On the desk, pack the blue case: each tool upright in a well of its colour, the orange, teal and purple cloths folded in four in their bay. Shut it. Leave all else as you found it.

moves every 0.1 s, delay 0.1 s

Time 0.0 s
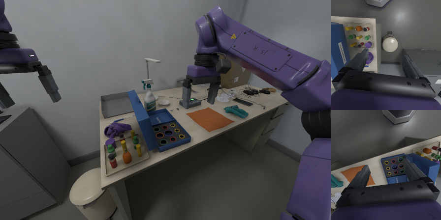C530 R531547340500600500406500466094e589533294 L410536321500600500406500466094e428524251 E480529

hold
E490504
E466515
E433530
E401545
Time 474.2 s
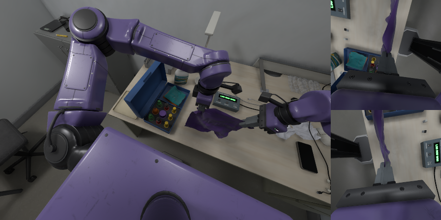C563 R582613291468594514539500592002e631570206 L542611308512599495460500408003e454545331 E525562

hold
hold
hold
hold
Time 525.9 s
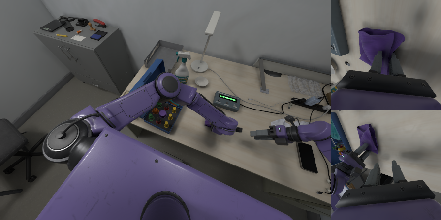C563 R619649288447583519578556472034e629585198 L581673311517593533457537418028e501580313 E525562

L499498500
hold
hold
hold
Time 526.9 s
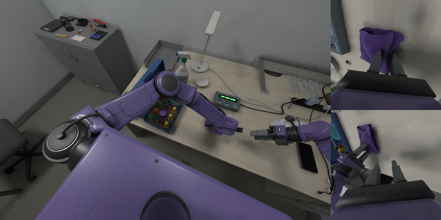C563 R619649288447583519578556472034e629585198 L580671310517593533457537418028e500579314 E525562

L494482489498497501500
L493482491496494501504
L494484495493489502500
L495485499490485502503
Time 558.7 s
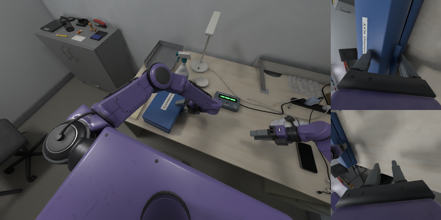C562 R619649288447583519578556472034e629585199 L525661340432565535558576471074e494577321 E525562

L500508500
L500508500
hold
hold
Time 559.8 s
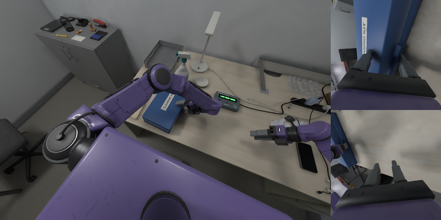C563 R619649288447583519578556472034e629585199 L525662339432565535558576471073e494577320 E525562

L500497500
hold
hold
L500499500
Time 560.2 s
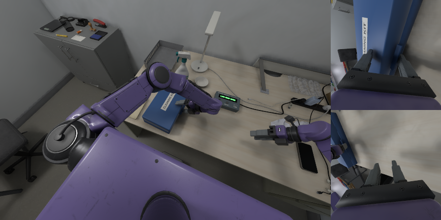C563 R619649288447583519578556472034e629585198 L525661339433566534559575470072e493576321 E525562

hold
hold
L500499500
L501498499
L504496498
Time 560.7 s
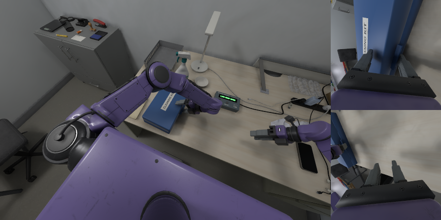C563 R619649288447583519578556472034e629585198 L525661339433566534559575470072e493576321 E525562

L508493496
L512488493
L515484490499500499504
L517478487498500496500
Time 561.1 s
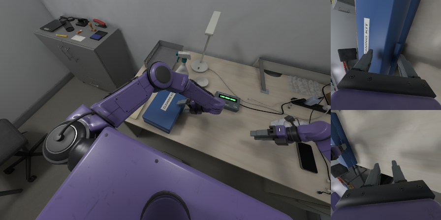C563 R619649288447583519578556472034e629585198 L527658338433566534559575470072e494575320 E525562

L516473483497500494506
L515467480495500490500
L513464477494500488504
L512461475493500486500
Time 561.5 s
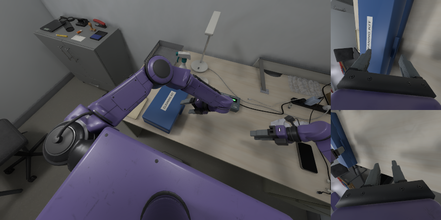C563 R619649288447583519578556472034e629585198 L533649332439572532564569467083e494570320 E525562

L510460475493500486503
L505459476492500485500
L499459478492500485503
L490460481491500484500
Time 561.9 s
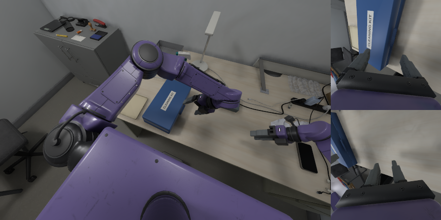C563 R619649288447583519578556472034e629585198 L536636324452584525575554462089e486561325 E525562

L483461484491500484503
L478462486491499484500
L477463487491499484500
L479467488492499486500
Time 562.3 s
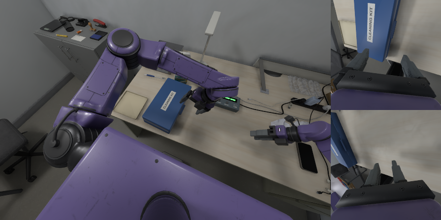C563 R619649288447583519578556472034e629585198 L531623319468593517583536457092e471556331 E525562

L482473490494500488500
L488482493496500492500
L493490496
hold
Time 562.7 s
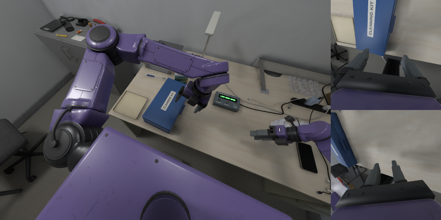C563 R619649288447583519578556472034e629585198 L526615316481598511587522455092e457555334 E525562

L499499500499500500500
hold
hold
hold
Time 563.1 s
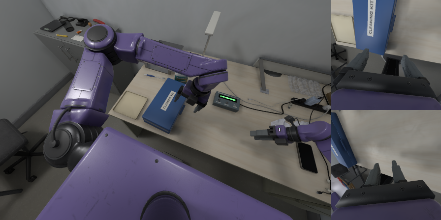C563 R619649288447583519578556472034e629585198 L525614316482598510587521455092e455555335 E525562

hold
hold
hold
hold
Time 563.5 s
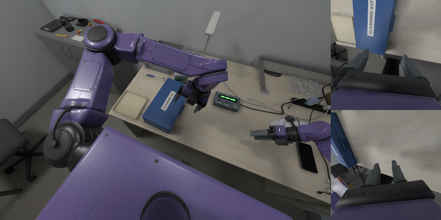C563 R619649288447583519578556472034e629585198 L525614316481598509587521455092e455556335 E525562

hold
hold
hold
hold
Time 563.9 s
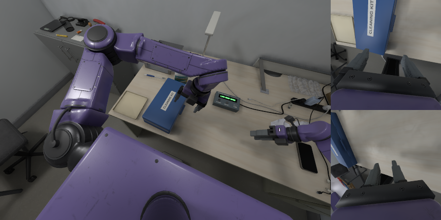C563 R619649288447583519578556472034e629585198 L525614316481598509587521455092e455556335 E525562

done
